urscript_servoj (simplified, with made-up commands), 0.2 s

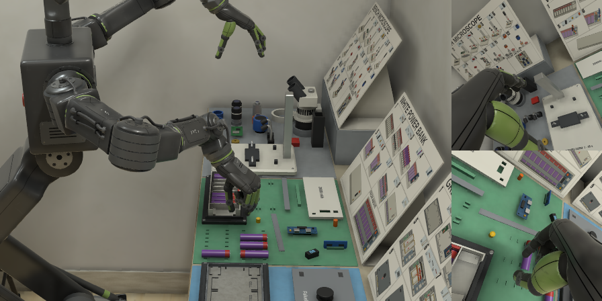R joints 101 69 -115 126 53 -72 87, 423 -302 850, -11 4 -99, 92 -37 -12, 12, tips 15 28 125, 15 66 126, 6 43 74, -10 40 66, -21 39 59. L joints 112 28 -80 101 78 -95 71, 490 67 1116, 0 0 -100, -100 0 0, 96, tips 15 12 123, 21 -106 124, 4 -106 125, -13 -107 122, -28 -104 102. Torso joints 356. Base. Camera 112 -1842 1743, 16 89 -43, 98 -17 1
right: servoj([1.7687, 1.2083, -2.0137, 2.1984, 0.9290, -1.2604, 1.5227])
right: rq_move(223)
right: set_thumb([0.015, 0.028, 0.125])
right: set_index([0.015, 0.066, 0.126])
right: set_middle([0.006, 0.043, 0.074])
right: set_ring([-0.010, 0.040, 0.066])
right: set_little([-0.021, 0.039, 0.059])
left: servoj([1.9626, 0.4964, -1.4034, 1.7619, 1.3593, -1.6567, 1.2386])
left: rq_move(0)
left: set_thumb([0.015, 0.012, 0.123])
left: set_index([0.021, -0.106, 0.124])
left: set_middle([0.004, -0.106, 0.125])
left: set_ring([-0.013, -0.107, 0.122])
left: set_little([-0.028, -0.104, 0.102])
set_torso([0.356])
set_base([0.000, 0.000, 0.0000])

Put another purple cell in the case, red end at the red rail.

right: servoj([1.7573, 1.1774, -2.0059, 2.1748, 0.9244, -1.4144, 1.7868])
right: set_thumb([0.016, 0.027, 0.124])
right: set_index([0.015, 0.065, 0.126])
right: set_middle([0.006, 0.044, 0.074])
left: servoj([1.9639, 0.4962, -1.4025, 1.7603, 1.3607, -1.6577, 1.2372])
set_base([0.000, 0.000, 0.0002])
